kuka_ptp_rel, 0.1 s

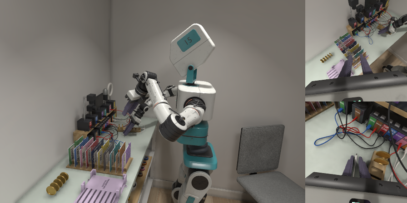R joints 57 62 -85 105 51 -38 30, 530 -252 17, 52 26 -82, 45 -89 0, 20. L joints 98 72 -61 130 101 -84 27, 408 212 370, 47 -33 -82, -57 -82 0, 30. Torso joints 395. Base. Camera 162 1278 767, 10 -95 -29, -99 -12 5

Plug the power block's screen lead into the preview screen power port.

R: GRIP(0.2)
